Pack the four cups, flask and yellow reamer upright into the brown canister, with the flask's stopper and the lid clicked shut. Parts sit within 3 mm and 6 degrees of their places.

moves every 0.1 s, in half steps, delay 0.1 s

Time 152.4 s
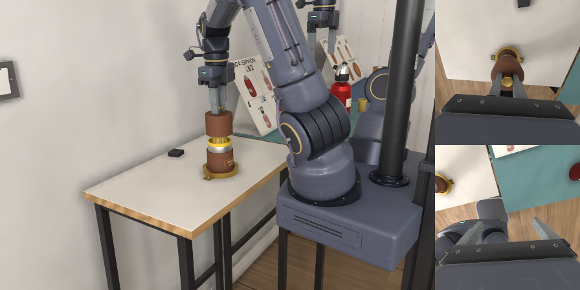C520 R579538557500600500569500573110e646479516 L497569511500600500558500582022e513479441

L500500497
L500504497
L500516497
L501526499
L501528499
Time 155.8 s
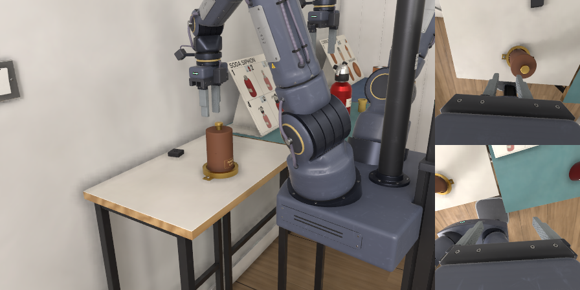C520 R579538557500600500569500573110e646479516 L489566495500600500558500582037e517478427

L485496464
hold
hold
hold
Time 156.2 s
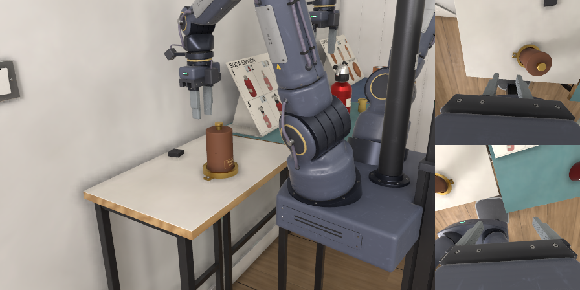C520 R579538557500600500569500573110e646479516 L486565489500600500558500582037e518477424

hold
hold
L500498500
hold
hold
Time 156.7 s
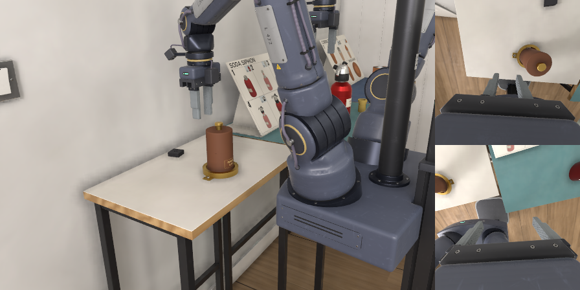C520 R579538557500600500569500573110e646479516 L486565489500600500558500582037e518477424

hold
hold
hold
hold
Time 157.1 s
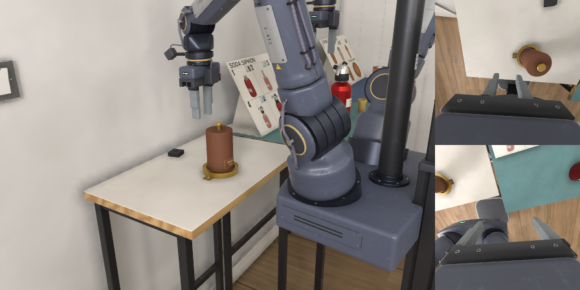C520 R579538557500600500569500573110e646479516 L486565489500600500558500582037e518477424

hold
hold
hold
hold
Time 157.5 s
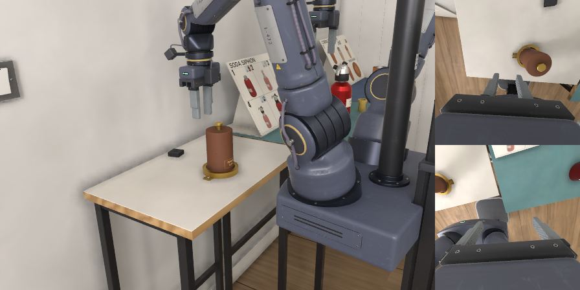C520 R579538557500600500569500573110e646479516 L486565489500600500558500582037e518477424

done
